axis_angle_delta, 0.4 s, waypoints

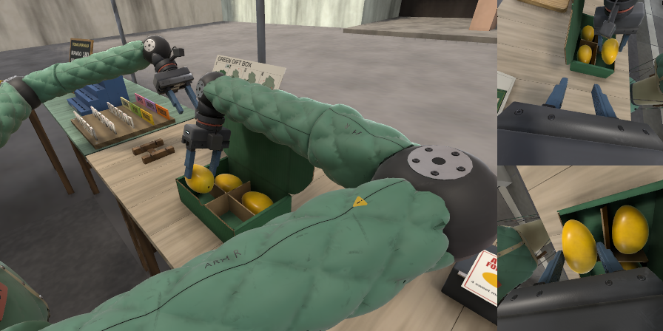R 581 68 119, -34 1 -94, 94 -3 -34, 61. L 681 271 217, 0 -70 -71, -100 1 0, 46. Base. Camera 298 -484 513, 53 66 -53, 76 -65 -5

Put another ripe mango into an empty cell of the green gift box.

right position: 0.1 -0.2 -3.6; rotation: 0.11 -0.19 0.98 0.9; gripper: 5.6
left position: 0.0 0.0 0.0
base: 0.0 0.0 0.0
